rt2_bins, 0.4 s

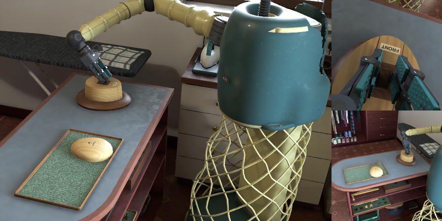R 547 -515 930, -48 43 -76, 68 74 -1, 24. Base. Camera 1284 1393 1917, -43 -75 -50, -88 47 5

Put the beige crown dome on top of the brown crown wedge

0 128 128 129 128 128 128 167 128 128 128
